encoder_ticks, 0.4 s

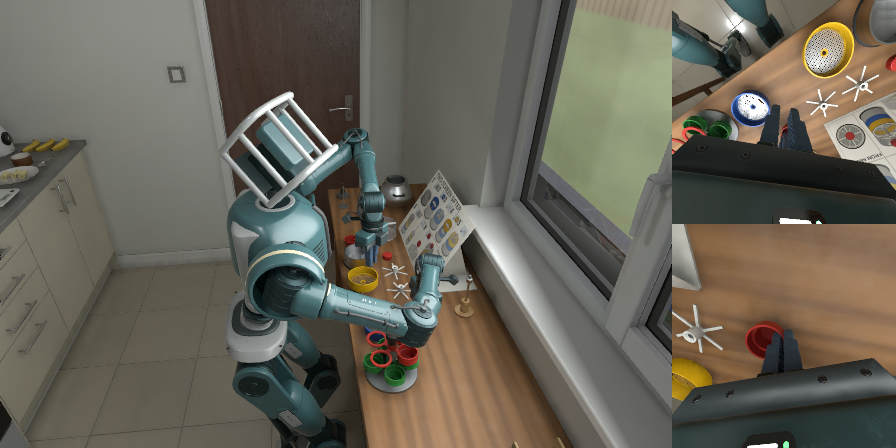R joints 70 11 -90 81 -104 78 -130, 446 29 35, -5 12 -99, 33 -93 -13, 4. L joints 108 40 -106 134 -83 77 47, 299 117 189, 0 0 -100, 71 71 -1, 13. Torso joints 413. Base. Camera 105 -1045 1057, 6 85 -53, 100 -9 -3
2847,2176,1023,2966,870,2932,570,4,3276,2498,840,3576,1106,2925,2582,13,413,0,0,2048

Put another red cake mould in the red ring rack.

2857,2179,1028,2977,877,2942,576,0,3276,2498,840,3576,1106,2924,2582,13,413,0,0,2048
